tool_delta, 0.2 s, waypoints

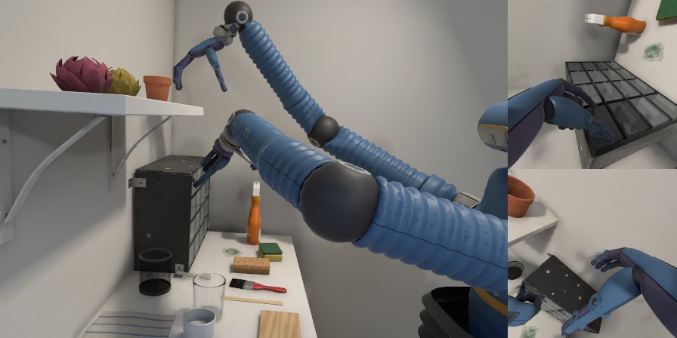R -162 -78 1128, 0 100 0, -100 0 2, 116, tips 15 -27 139, 23 111 142, 6 111 142, -11 111 137. L -147 198 1065, -64 77 1, -2 0 -100, 36, tips 15 -3 144, 15 -73 142, 6 -35 77, -9 -32 67. Camera 1315, 1 14 99, 100 -6 0

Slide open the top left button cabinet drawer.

R500500500500500500500 L515501488500500500485t501486502i501517496m500500496r500499496
